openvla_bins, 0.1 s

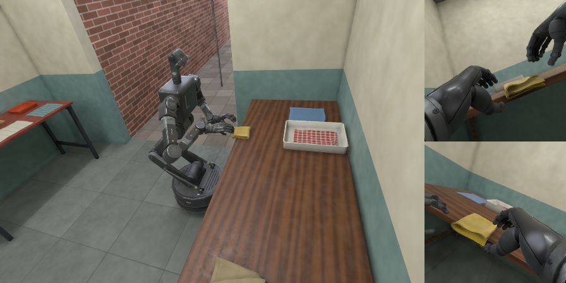R 119 -72 1663, 67 41 62, 74 -48 -47, 52, tips 15 13 125, 21 81 125, 4 81 125, -13 81 122, -27 83 110. L 154 -137 1816, 71 62 -32, -29 68 67, 53, tips 15 -13 124, 21 -81 125, 4 -81 125, -13 -81 122, -28 -83 110. Base. Camera 986, -13 -80 -58

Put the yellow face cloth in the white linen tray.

128 130 130 128 133 123 142 128 128 128 128 128 128 128 128 128 128 128 128 128 128 128 128 130 127 128 128 128 143 128 128 128 128 128 128 128 128 128 128 128 128 128 128 128 128 128 128
